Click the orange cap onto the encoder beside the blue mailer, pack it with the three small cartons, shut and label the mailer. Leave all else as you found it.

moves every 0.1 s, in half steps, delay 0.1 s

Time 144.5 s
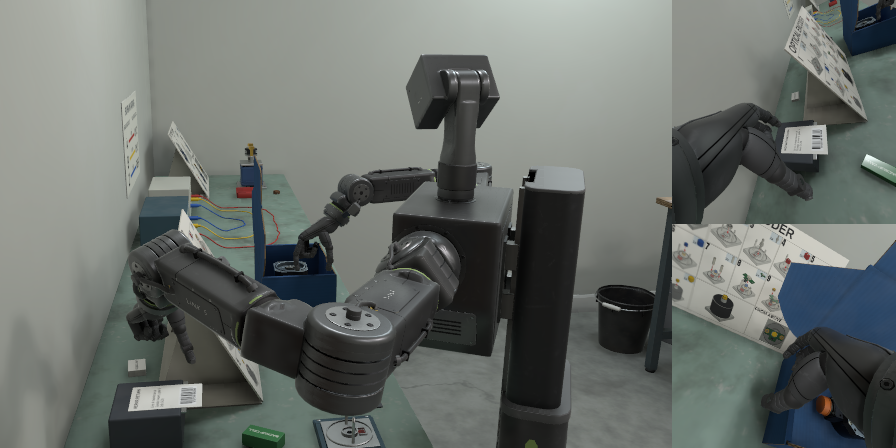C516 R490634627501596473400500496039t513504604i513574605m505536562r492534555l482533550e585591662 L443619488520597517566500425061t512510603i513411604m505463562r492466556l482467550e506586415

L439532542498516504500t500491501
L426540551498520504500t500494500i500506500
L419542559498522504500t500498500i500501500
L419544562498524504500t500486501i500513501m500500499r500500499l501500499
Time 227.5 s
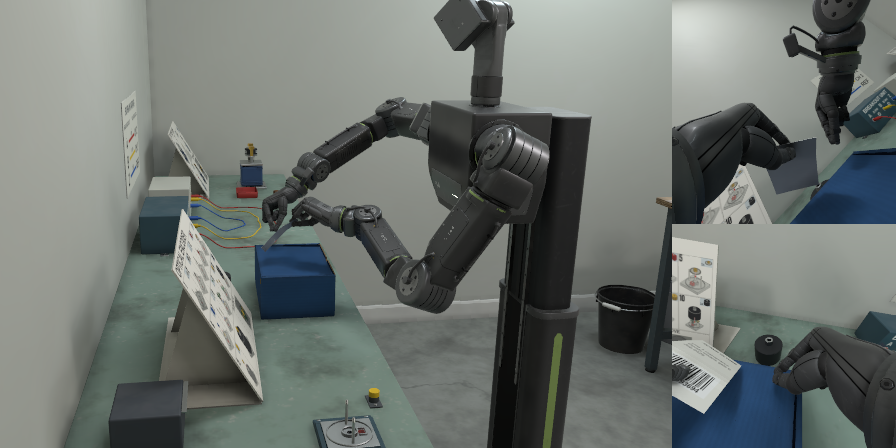C516 R463628685498585447400500504000t512533604i515541605m506537557r492535551l482534547e545562745 L477618666424558531553582478000t513466604i514458605m505462553r492464547l482465543e549627577

Ri501499499
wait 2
R505502482 L504512499e491496494
R506506467 L507524500e482492488
R509512447t501504498e468498488 L514538500e480490485
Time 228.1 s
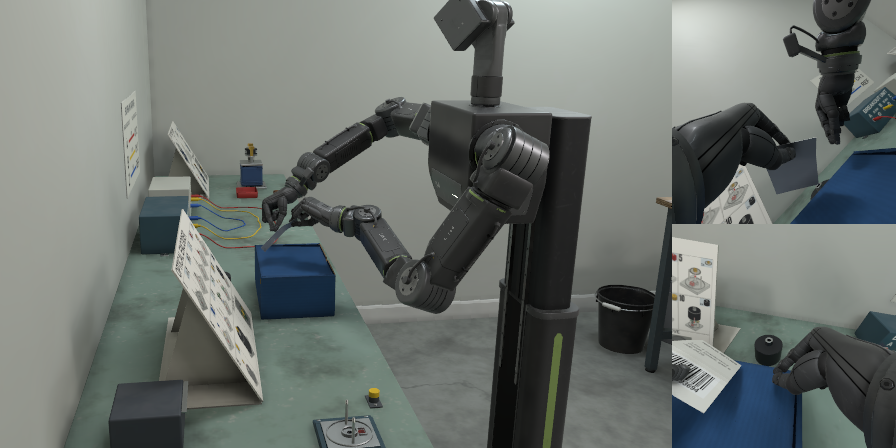C516 R462628685498585447400500504000t512532604i516541605m506537557r492535551l482534547e544562745 L477619666424558531553582478000t513466604i514458605m505462553r492464547l482465543e548627576

R510514434e461502486 L519544499e481490484
R512516426e456506482 L527546501e484490487
R511514424t500504499e455510480 L531548503e489492491
R510516430 L532548504e497498495
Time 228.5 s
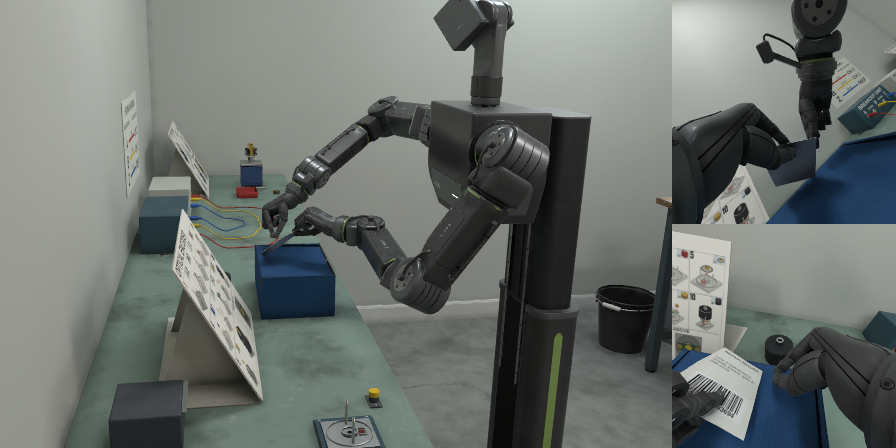C516 R464631676498585447400500504000t512532604i516540605m506537557r492535551l482534547e539562743 L479626666424557531553582478000t513466604i514458605m505462553r492464547l482465543e546625574

R508518438 L531548503
R508522455 L526546502
R507526471 L520540501
R505528487 L513526501
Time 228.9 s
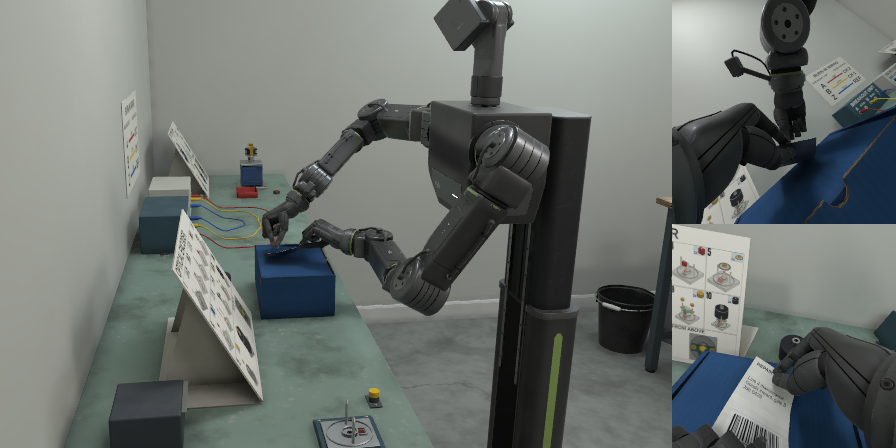C516 R465634666498585447400500504000t512532604i516540605m506537557r492535551l482534547e532564740 L484634667424557531553582479000t513466604i514458605m505462553r492464547l482465543e546626573

R504528492
R503528498i500501499 L504504499
R503522498
R502514499
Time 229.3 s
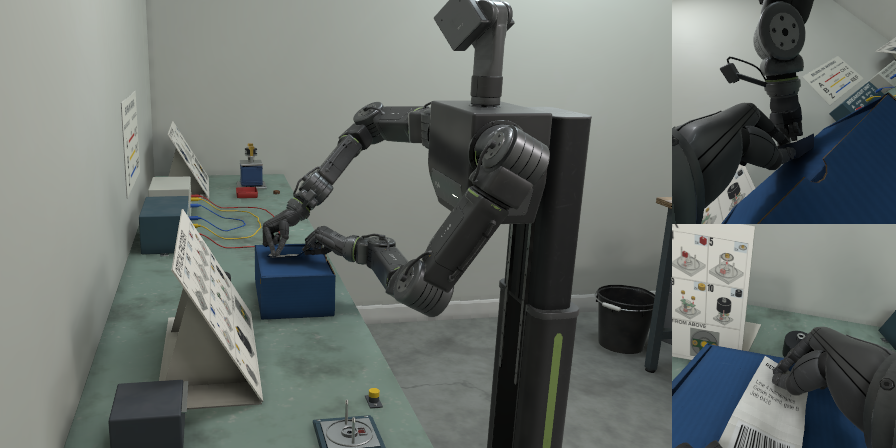C516 R465639664498585447400500504000t512532604i516540605m506537557r492535551l482534547e529566739 L485637667424557531553582478000t513466604i514458605m505462553r492464547l482465543e547626574

R502508499
Rt501511495i502493496
Rt503527485i505478484
Rt506539471i508467469m500500498r500500499l500501499
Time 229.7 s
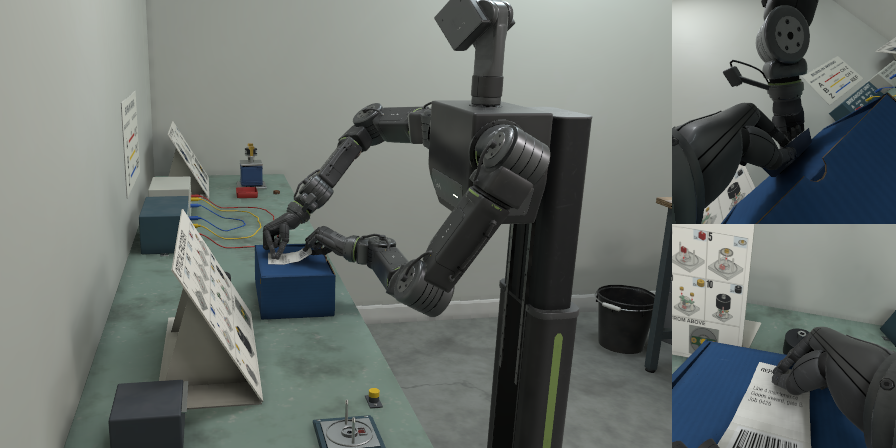C516 R465640664498585447400500504000t513532604i517540605m506537557r492535551l482534547e529567738 L485637667424557531553582478000t514467604i514457605m505462553r492464547l482465543e547626574

Rt506536473i506470471r500500498l500500498
Rt507522485i506483485m500500497l500500498 Lt500496499i500503499
Rt503502500i500509508m500501498r500500498l500500498 Lt499500500i500499500
Rt501477511i496533522m500498508r500499506l500499505 L504498499t500501500
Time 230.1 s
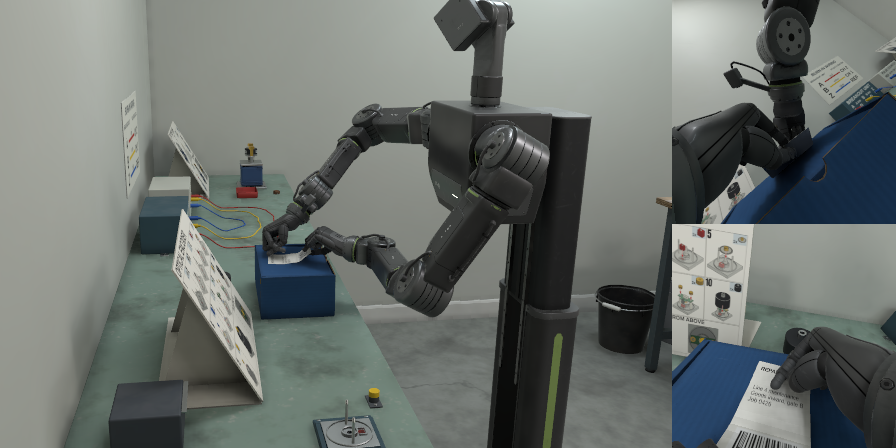C516 R465641664498585447400500504000t510552592i521515585m506539555r492535549l482534545e529567738 L485637667424558531553582478000t514467604i514457605m505462553r492464547l482465543e547626574

Rt501476510 Lt500502500i500498500
Rt501475508m500498506 Lt500503500i500498500
Rt502478504i501514506 Lt500503500i499497500
Rt502480504 Lt500508500i499491500m500501503r500501503l500500501
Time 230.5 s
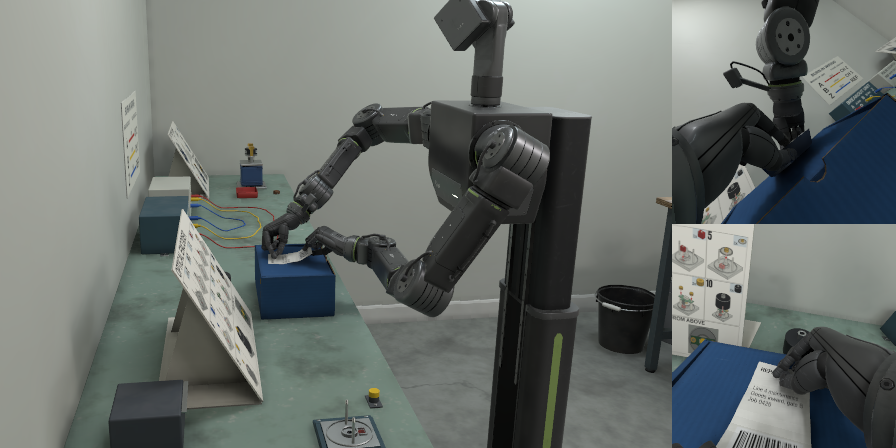C516 R465641664498585447400500504000t508539599i516538603m506537562r492534555l482533549e529567738 L486637667424557531553582478000t514469604i514456605m505462553r492464547l482465543e547626574

Rt500485502i500503501 Lt499509500l500502505
Rt500493500i501494497 Lt498510500m500501506r500502506l500501504
Rt501515494i503476486m500500498r500500498l500500498 Lm500500504r500500503l500501502
Rt504532484i507464471m500500497l501500498 Lt498505500m500500504r500500503l501501502
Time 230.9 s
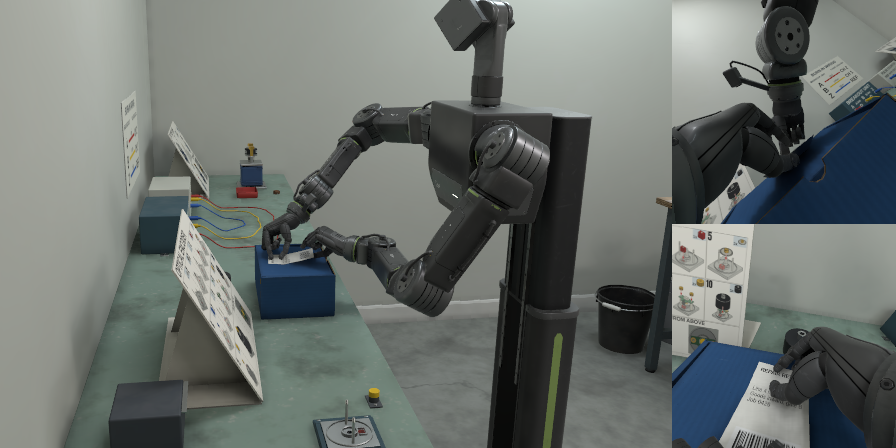C516 R465641664498585447400500504008t512521602i517545606m505537562r492534555l482533550e529567738 L485637667424558531553582478009t514477604i513447605m506463556r492465550l482467547e547626574

Rt505535481i508469472r500500497 Lr500500502l501501502
Rt505532483i507476478m500500497l501501498 L506498498m500500502
Rt508525487i505484486m500500497r500500498 L513498501t500500501m500500502r500500502l500500501
Rt504510497i500498500r500500498l500500498 L521498502t500498501r500500501l500500501
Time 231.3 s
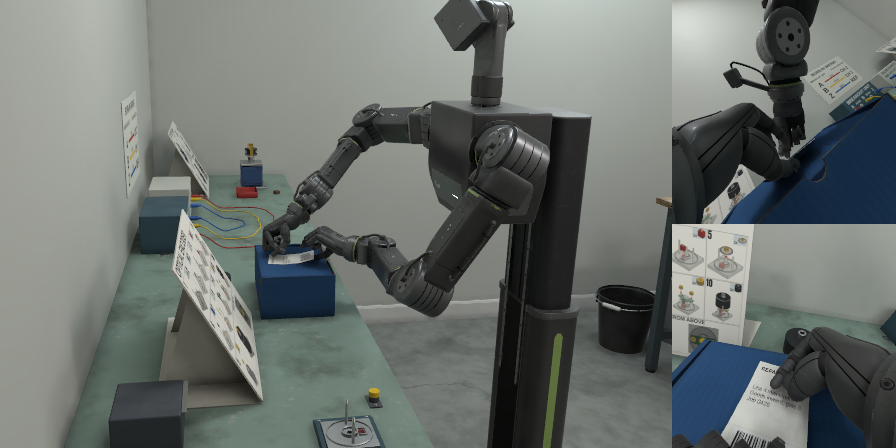C516 R465641664498585447400500504000t511545592i520515586m505537559r492534552l483533548e529567738 L486637667424557531553582478014t512482604i513446605m506463560r492466554l482467549e548627574

Rt505507499i501496499m500500497r500500498l500500498 L531498503
Rt504504500i502495497r500500498 L541498503t501497500r500501501l500500501
Rt502498502i501498499r500500498l500500498 L552498505t502498500
Rt500473511i497523512m500499506r500500505l500499505 L562500501t502498500
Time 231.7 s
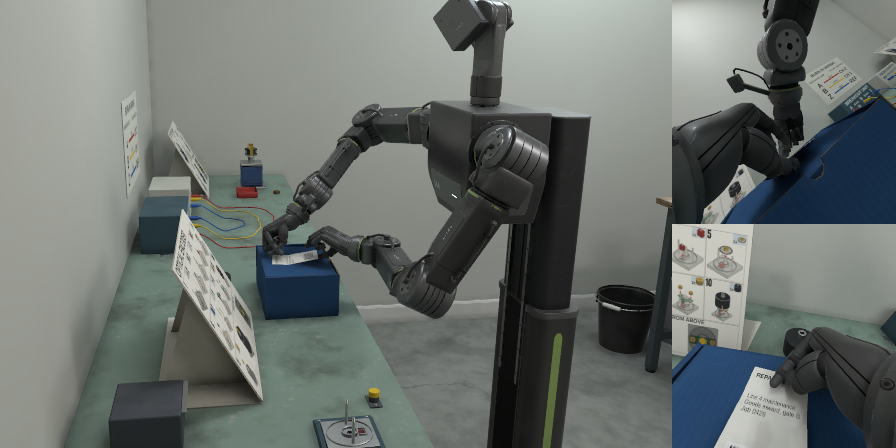C516 R465641664498585447400500504000t511549593i519520594m505538557r492534550l482533545e529567738 L489637667424558531553582478012t511479605i513446605m506463562r492466555l482468550e549628574

Rt500476510i497523512 L566504493e526512489
Ri497523511 L567510480t501498500e526514477
Rt502484505i499516507 L566514469t500497500
L560516463
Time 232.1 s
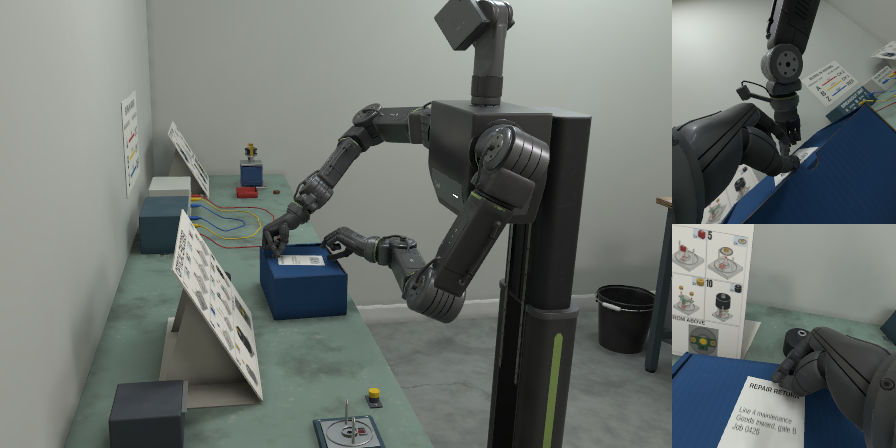C516 R465641664498585447400500504000t509539599i516529599m505536562r492534555l482532550e529567738 L499638667424557531553582478010t513477605i513446605m506463562r492466556l482467550e554630572

Rt502485505 L553516463
Ri500514506 L541512471t500504501
Rt502488504i500514506 L529508482t500508501
Lt500511502
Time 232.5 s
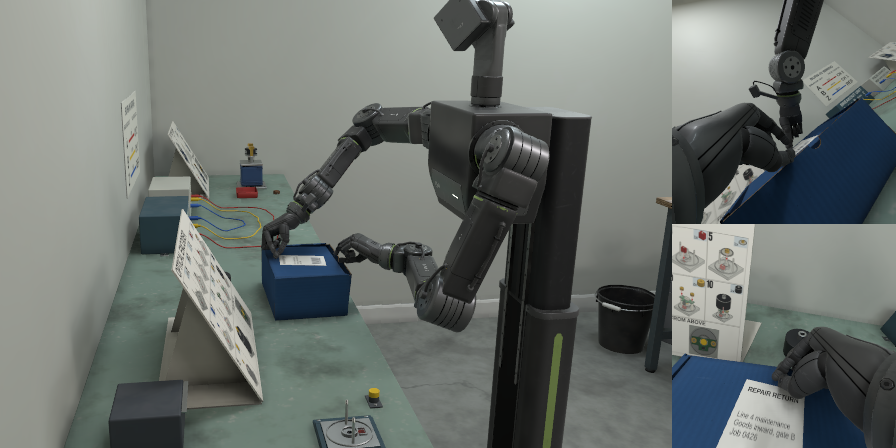C516 R465640664498585447400500504000t509534601i516533601m505537563r492534555l482532550e529567738 L507640662424557531553582478000t512467603i513446605m506463562r492466556l482467550e558632567

Rt501494502 Lt500514503
Rt500496502 Lt501516503
Rt500497502 Lt501518503
Rt500498502i500499500 L506502498t501520503
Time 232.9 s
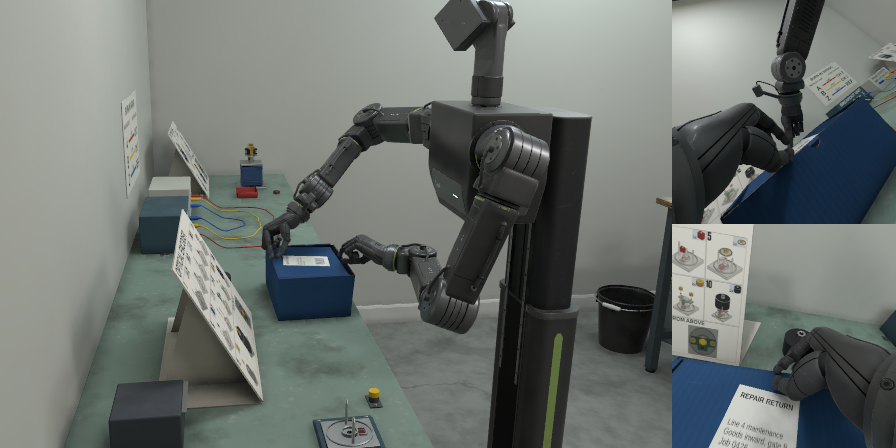C516 R465640664498585447400500504000t511529602i516544606m505537563r492534555l482532550e529567738 L509640661424557531553582478000t512466602i513446605m506463562r492466556l482467550e559632566

Rt500500502i499499500 L516508499t501521504
Rt500500501 L529514499t501523504
Rt499502501i499499500 L536526499t502524504e530510501
Rt498506500i499500500 L534536500t502527504e541512503
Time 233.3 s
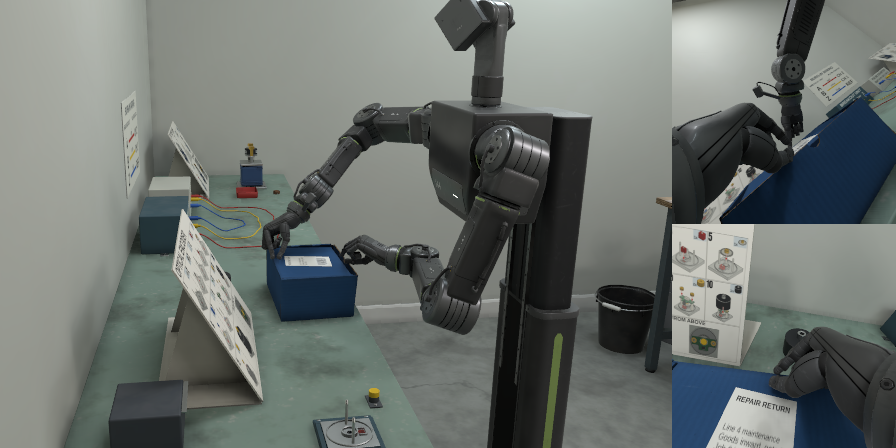C516 R465640664498585447400500504001t515526605i516542605m505537563r492534555l482532550e529567738 L511641661424557531553582479000t512465601i513446605m506463562r492466556l482467550e560633566

Ri499500500 L522546500t502531505e536510502
R501504502t497510499 L506552498499502498500t503537506
R510506500i499499499 L498550497t504545507
R520506501t499523491i503482492m500500499r499500499l500501499 L491548497t505554508
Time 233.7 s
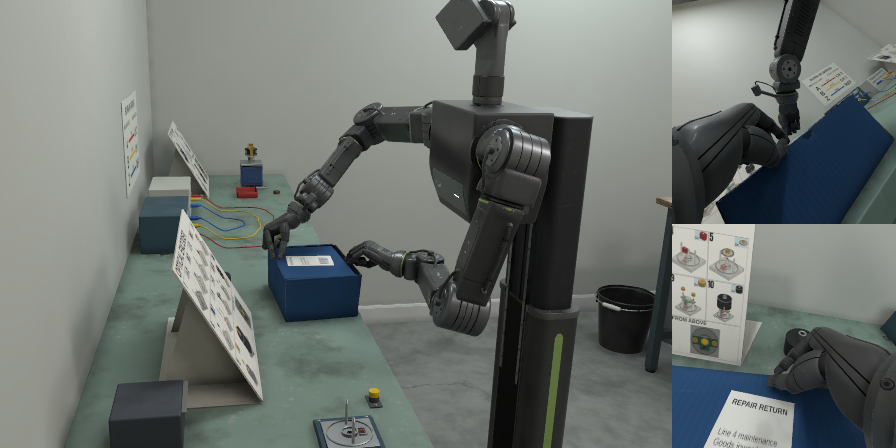C516 R466640664498585447400500504000t516528606i514542605m505537563r492534555l482532550e529566738 L513644661423556531552583479000t511451596i513445606m506463562r492466556l482467550e565634566

R531506503501498502500t501537479i507468479m500500497r500500498l500500498 Lt506556509
R538506505t504542468i510461466r500500497l501500498 L489540498t507558510
R488502501499500498500m500500497l501500498 L497502502500500500500t508558510i500505499
Rt501538471m500500497r500500498l501500498 Lt508559510
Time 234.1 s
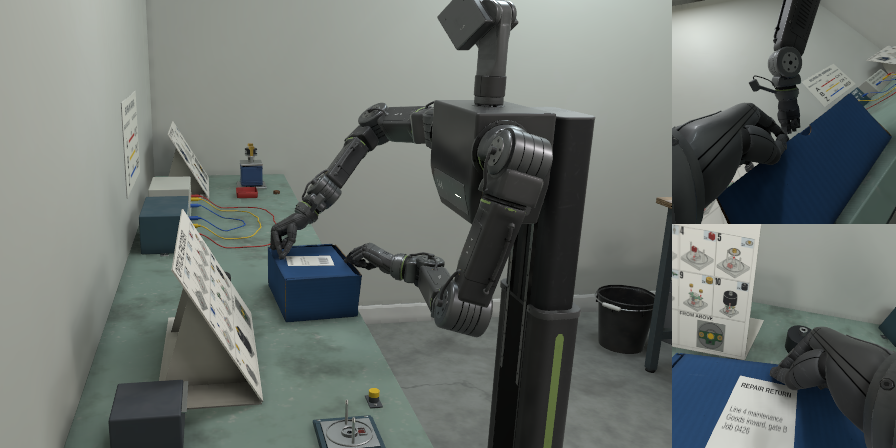C516 R471640664498585447400499504000t522541602i515538604m505537560r492534553l482533548e532567740 L514645660423556532552583479000t514448594i513443606m506462562r492466556l482467550e565634566

Rt497528478i508470472r500500498l500500498 Lt509558509i500504500
Rt495520484i507474476m500500497r500500498l500500498 Li500502500
Rt494518486r500500498l500500498 Lt509552506
Rt493518487m500500497r500500498
